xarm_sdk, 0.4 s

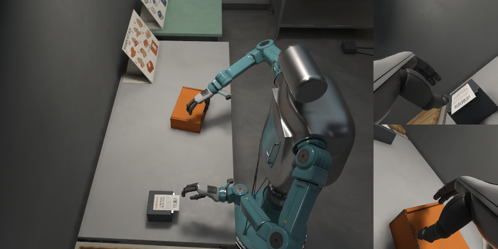R 434 -316 136, 23 9 -97, 91 33 24, 71, tips 15 4 125, 21 90 125, 4 90 125. L 493 189 151, 74 -6 -67, -67 6 -74, 33, tips 15 -23 124, 21 -71 125, 4 -71 125. Base. Camera 491 937 1485, 0 -65 -76, -100 2 -2
right.set_servo_cartesian([433.7, -316.2, 136.1, 166.0, -0.3, 110.2])
right.set_gripper_position(629)
right.move_thumb(15.0, 4.0, 124.7)
right.move_index(21.1, 90.2, 125.4)
right.move_middle(4.0, 89.9, 125.2)
left.set_servo_cartesian([492.8, 188.9, 151.4, -132.1, 0.2, -95.1])
left.set_gripper_position(292)
left.move_thumb(15.1, -23.0, 124.2)
left.move_index(21.2, -70.9, 125.5)
left.move_middle(4.3, -70.9, 125.0)
base.move(0.0, 0.0, 0.0)

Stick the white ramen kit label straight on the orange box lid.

right.set_gripper_position(632)
right.move_thumb(15.5, 4.5, 124.7)
right.move_index(20.8, 89.4, 125.7)
right.move_middle(4.0, 89.3, 125.2)
left.set_servo_cartesian([499.3, 184.6, 115.6, -132.0, 0.2, -94.2])
left.set_gripper_position(293)
left.move_thumb(15.4, -22.9, 124.1)
left.move_index(21.1, -70.3, 125.7)
left.move_middle(4.4, -71.0, 124.9)
base.move(0.0, 0.1, 0.0)
